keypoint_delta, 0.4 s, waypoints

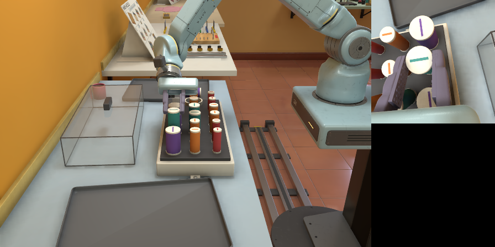R -48 370 866, -1 60 -80, -100 -1 1, 30. Base. Camera 514, 0 43 90, 100 0 0

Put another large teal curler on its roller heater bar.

R500529501491501500510501500 B500500500
